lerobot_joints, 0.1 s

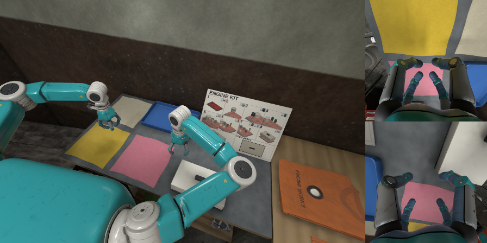R joints 66 67 -48 114 -89 101 99, 427 -283 114, 0 0 -100, -78 62 0, 71, tips 0 -42 123, 43 0 123, 0 42 123, -43 0 123. L joints 100 40 -78 94 -79 87 113, 462 82 141, 1 0 -100, 78 62 1, 29, tips 0 24 122, 18 0 121, 0 -18 121, -18 0 121. Torso joints 360. Base. Camera -24 -373 782, 68 12 -72, 20 -98 3
{"right_j1.pos": 66.2, "right_j2.pos": 66.7, "right_j3.pos": -47.9, "right_j4.pos": 114.0, "right_j5.pos": -89.3, "right_j6.pos": 101.0, "right_j7.pos": 98.7, "right_grip.pos": 57, "right_thumb_x.pos": 0.0, "right_thumb_y.pos": -42.3, "right_thumb_z.pos": 123.4, "right_index_x.pos": 42.8, "right_index_y.pos": 0.0, "right_index_z.pos": 123.1, "right_middle_x.pos": 0.0, "right_middle_y.pos": 42.4, "right_middle_z.pos": 123.1, "right_ring_x.pos": -43.3, "right_ring_y.pos": 0.0, "right_ring_z.pos": 122.9, "left_j1.pos": 99.6, "left_j2.pos": 40.0, "left_j3.pos": -78.0, "left_j4.pos": 93.8, "left_j5.pos": -78.7, "left_j6.pos": 87.4, "left_j7.pos": 112.5, "left_grip.pos": 23, "left_thumb_x.pos": 0.0, "left_thumb_y.pos": 24.0, "left_thumb_z.pos": 121.7, "left_index_x.pos": 18.1, "left_index_y.pos": 0.0, "left_index_z.pos": 120.6, "left_middle_x.pos": 0.0, "left_middle_y.pos": -18.1, "left_middle_z.pos": 120.6, "left_ring_x.pos": -18.1, "left_ring_y.pos": 0.0, "left_ring_z.pos": 120.6, "t1.pos": 360.2, "forward.pos": 0.0, "left.pos": 0.0, "turn_left.pos": 0.0}

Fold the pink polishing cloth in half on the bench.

{"right_j1.pos": 69.7, "right_j2.pos": 60.8, "right_j3.pos": -51.4, "right_j4.pos": 108.1, "right_j5.pos": -91.2, "right_j6.pos": 101.0, "right_j7.pos": 104.4, "right_grip.pos": 57, "right_thumb_x.pos": 0.0, "right_thumb_y.pos": -42.5, "right_thumb_z.pos": 123.4, "right_index_x.pos": 42.9, "right_index_y.pos": 0.0, "right_index_z.pos": 123.0, "right_middle_x.pos": 0.0, "right_middle_y.pos": 42.1, "right_middle_z.pos": 123.1, "right_ring_x.pos": -43.8, "right_ring_y.pos": 0.0, "right_ring_z.pos": 122.9, "left_j1.pos": 99.4, "left_j2.pos": 33.3, "left_j3.pos": -79.0, "left_j4.pos": 85.0, "left_j5.pos": -80.1, "left_j6.pos": 86.6, "left_j7.pos": 109.0, "left_grip.pos": 32, "left_thumb_x.pos": 0.0, "left_thumb_y.pos": 26.6, "left_thumb_z.pos": 123.4, "left_index_x.pos": 26.6, "left_index_y.pos": 0.0, "left_index_z.pos": 123.1, "left_middle_x.pos": 0.0, "left_middle_y.pos": -26.6, "left_middle_z.pos": 123.1, "left_ring_x.pos": -26.6, "left_ring_y.pos": 0.0, "left_ring_z.pos": 123.1, "t1.pos": 363.0, "forward.pos": 0.0, "left.pos": 0.0, "turn_left.pos": 0.0}
